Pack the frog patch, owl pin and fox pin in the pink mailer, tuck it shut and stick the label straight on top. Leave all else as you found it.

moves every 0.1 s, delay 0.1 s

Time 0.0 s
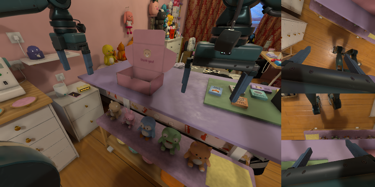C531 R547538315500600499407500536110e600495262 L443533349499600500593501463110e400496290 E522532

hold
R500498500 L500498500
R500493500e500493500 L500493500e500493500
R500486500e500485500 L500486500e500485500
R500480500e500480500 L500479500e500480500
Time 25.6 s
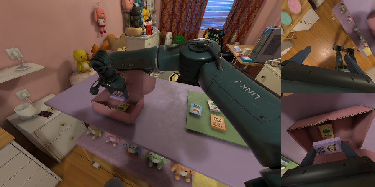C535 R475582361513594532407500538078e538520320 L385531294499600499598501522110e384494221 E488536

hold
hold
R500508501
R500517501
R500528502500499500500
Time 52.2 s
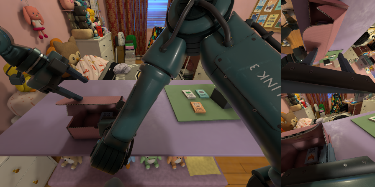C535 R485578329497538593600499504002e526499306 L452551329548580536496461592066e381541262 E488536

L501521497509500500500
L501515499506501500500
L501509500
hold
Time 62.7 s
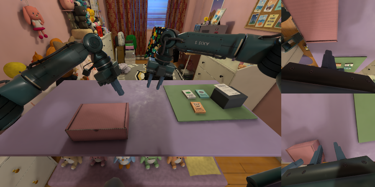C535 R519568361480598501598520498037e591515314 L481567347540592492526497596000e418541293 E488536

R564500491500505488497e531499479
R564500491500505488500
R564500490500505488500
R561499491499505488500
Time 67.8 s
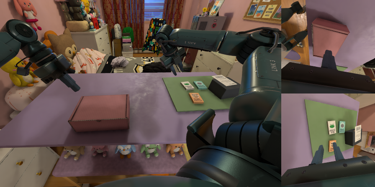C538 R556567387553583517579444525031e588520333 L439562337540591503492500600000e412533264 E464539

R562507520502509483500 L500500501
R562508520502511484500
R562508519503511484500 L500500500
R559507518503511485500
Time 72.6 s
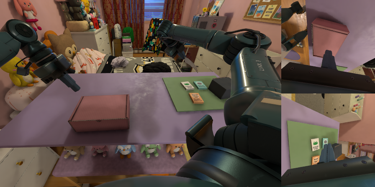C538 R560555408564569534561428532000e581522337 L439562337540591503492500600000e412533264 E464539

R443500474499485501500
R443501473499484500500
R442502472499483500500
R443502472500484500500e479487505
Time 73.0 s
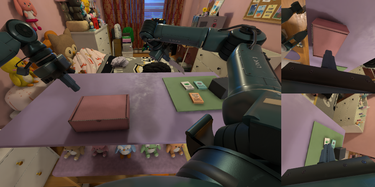C538 R536555396553570547552429547000e576519338 L439562337540591503492500600000e412533264 E464539

R442502472500484500500e475482504
R443501472500484500500e471480503
R444502472500484500500e469482502
R444502472501484500500e466485502
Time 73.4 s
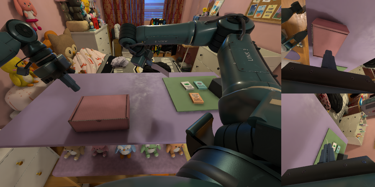C538 R511555383540570559539429558000e566513340 L439562337540591503492500600000e412533264 E464539

R445504469503486499500e461484500
R449507467506488498500e456484498
R452509464510489497500e450485495
R453510462512490497500e442485489
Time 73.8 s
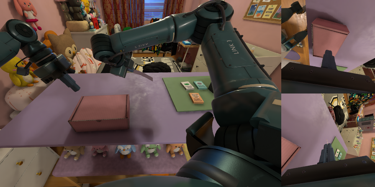C538 R488558369529564571525424559000e549506340 L439562337540591503492500600000e412533264 E464539

R454511462513491496500e438487483
R453510462513491496500e433489476
R454510462513492496500e434493470
R454510461513491496500e435497463
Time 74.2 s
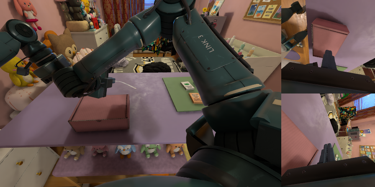C538 R469562352521547586513412546000e522500332 L439562337540591503492500600000e412533264 E464539

R453510461512490496500e439500457
R453507461511491496500e443504454
R468507473509494497500e461508466
R479505483506496498500
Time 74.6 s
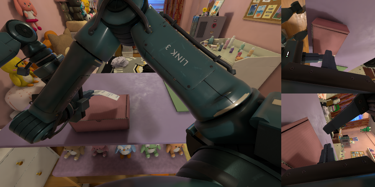C538 R451567335512531594505405530000e497500315 L439562337541591503492500600000e412533264 E464539

R490502492
hold
R500500500500499500500
hold
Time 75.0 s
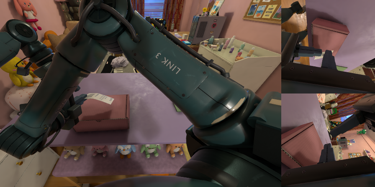C538 R447567332510527596503404527000e490502309 L439562337540591503492500600000e412533264 E464539

hold
R500502501
R500506501501500500500 L501500500
R499511501503499500500 L507502500
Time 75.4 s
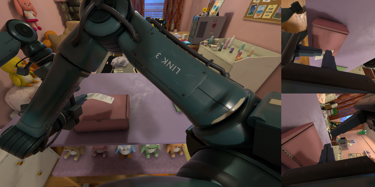C538 R447568332509527596503404527000e490502309 L439562337540591503492500600000e412533264 E464539

R499515500504499499500 L517506500
R499517501504499499500 L530510500
R499518501504499500500 L542513500500501500500
R499517501504499500500 L547515500
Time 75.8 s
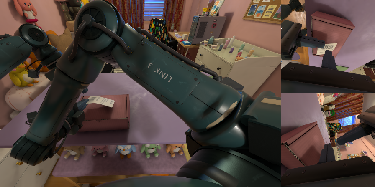C538 R446575333508521597502402521000e487507308 L449565337540591503492500600000e413535264 E464539

R499516500504499499500e492519500 L547517500
R500512500503499499500e496518505 L539520500500500499500
R500508500502500500500e499512505 L528523501
R500504500e500507503 L517524500
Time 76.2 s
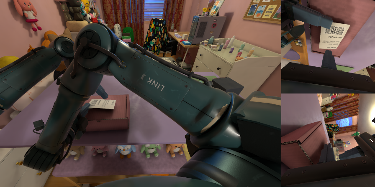C538 R446581333507516598501401516000e484515308 L466573338540591503493500600000e418540268 E464539

L509523500
R500500500 L503520500
L501515500
L500510500
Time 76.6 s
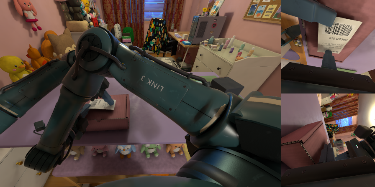C538 R446581333507516598501401516000e484517309 L470582338541591503493500600000e420545268 E464539

L500505500e499499500
L500503500
hold
hold
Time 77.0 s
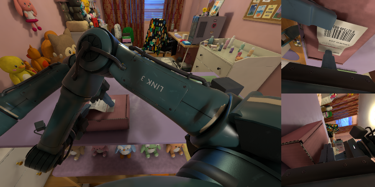C538 R446581333508516598501401516000e484517309 L470584338541591503493500600000e420546268 E464539

R499499500500500500510
R499499500500500500509
hold
R501500500
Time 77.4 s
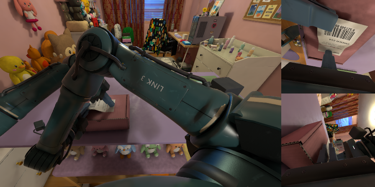C538 R446581333508516598501401516008e484517309 L470584338541591503493500600000e420546268 E464539

R501500500500499500506
R500498500
R500498500500500500500
R500498501
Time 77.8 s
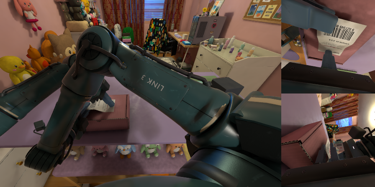C538 R446581333507516599501401516014e484516309 L470584338541591503493500600000e420546268 E464539

R500499498
R499499494
R498499488
R498498483499500500500
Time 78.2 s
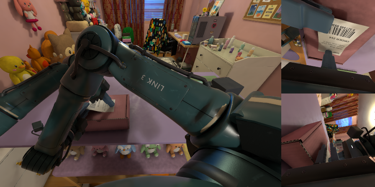C538 R446580331507516598501401516014e484516308 L470584338541591503493500600000e420546268 E464539

R498496480495501500500 L499500500
R498495480488502501500 L497495500
R499494484485502502500 L490493500
R499495490487501502500 L479494499
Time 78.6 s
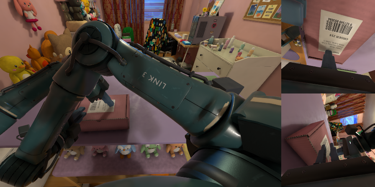C538 R445578322509528596502404527014e484514307 L469583338541591503493500600000e420546268 E464539

R500496495492500501500 L477500498
R500499497496500500500 L484507499
R500500499 L494509500
L498505500
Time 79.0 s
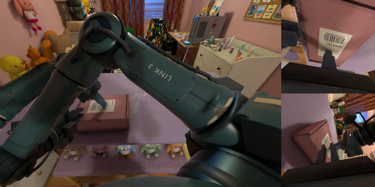C538 R445577320509538592503407538014e487511310 L462584337541591503493500600000e416546266 E464539

L498500500
L496496500
L489493500
L479494499
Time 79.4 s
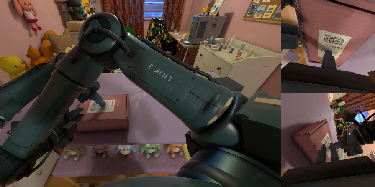C538 R445577320509538592503407537014e487511310 L460583337541591503493500600000e415546265 E464539

L477500499
L485507499
L494509499
L498505500
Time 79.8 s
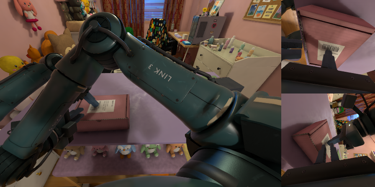C538 R445577320509538592503407537014e487511310 L453584337541591503493500600000e412546263 E464539

hold
hold
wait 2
R508500502498499500503 L499498500500500501511
R519499503495498501506e514484509 L499492500500500501532
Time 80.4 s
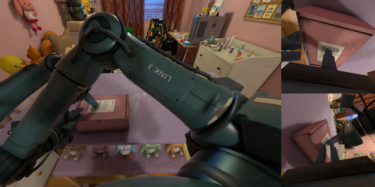C538 R446577320509538592503407538014e487511310 L452584337541591503493500600000e412546263 E464539

R534497506491497501500e527467511 L498482501
R548496507488495501508e542465521 L494474500500500500540
R556496510485494500500e557471532 L484468499500500500540
R556495514484493500508 L475465499500500500540
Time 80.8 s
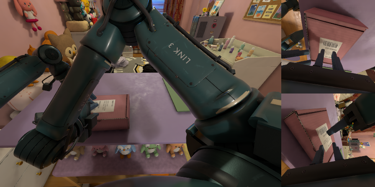C538 R462576323502551586501414551028e498500316 L450575337541591503493500600029e412543264 E464539

R554493520484492499500 L468464499500500500537
R553492525484491498509 L467466498
R549492527484491498500 L475474499
R546491527485492498505e607512506 L484484499
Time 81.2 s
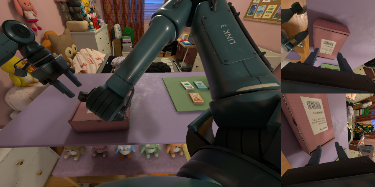C538 R485572333494570571492428569045e534493331 L437561336541591503493500600065e410534262 E464539

R545491527485492498500e606524494 L492492500
R544491525485491498500e598538486 L497497500
R535493520488492499500e572542486
R524496514492495499500e543536490
